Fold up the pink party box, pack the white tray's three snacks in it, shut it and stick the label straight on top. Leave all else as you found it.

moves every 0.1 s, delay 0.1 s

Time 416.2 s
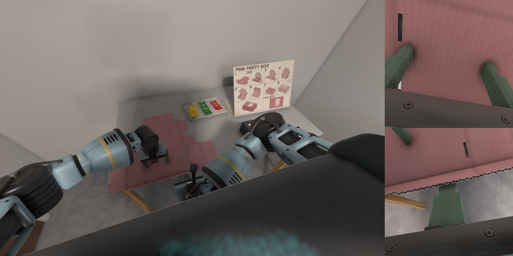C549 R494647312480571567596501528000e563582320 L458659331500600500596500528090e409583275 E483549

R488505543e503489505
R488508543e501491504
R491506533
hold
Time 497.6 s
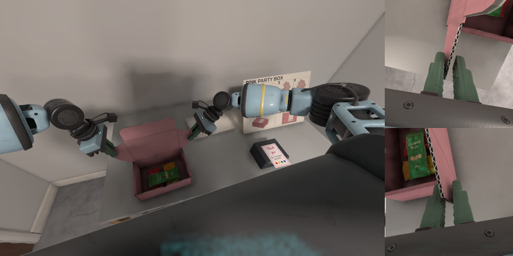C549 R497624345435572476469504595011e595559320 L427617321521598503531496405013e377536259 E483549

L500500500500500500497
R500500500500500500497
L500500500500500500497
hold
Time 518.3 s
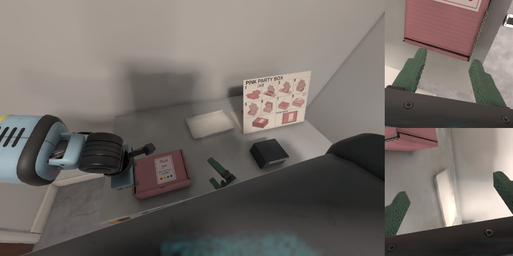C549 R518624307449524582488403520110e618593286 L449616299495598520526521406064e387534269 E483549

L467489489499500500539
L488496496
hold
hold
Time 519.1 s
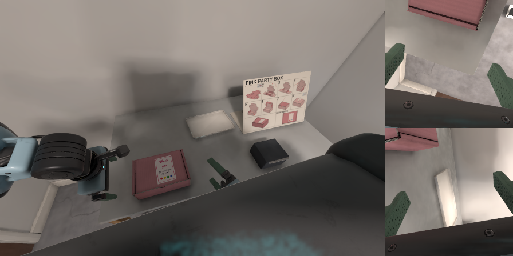C549 R518624307449524582487403520110e618593286 L437612295495598520526520406110e375531255 E483549

hold
hold
L500500500
hold
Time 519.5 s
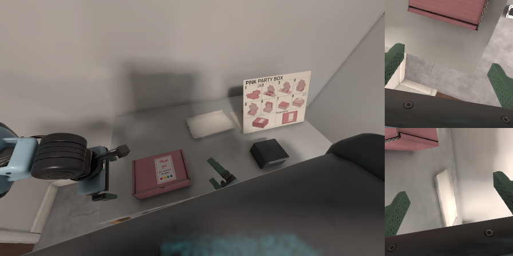C549 R518624307449524582487403520110e618593286 L437612295495598520526520406110e375531255 E483549

hold
hold
hold
hold
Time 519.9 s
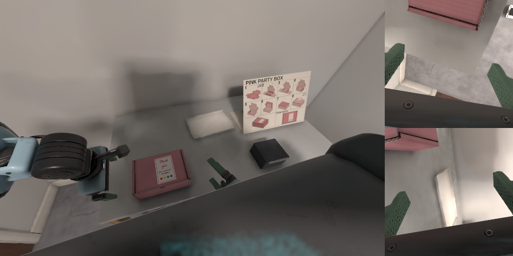C549 R518624307449524582487403520110e618593286 L437612295495598520526520406110e375531255 E483549

done
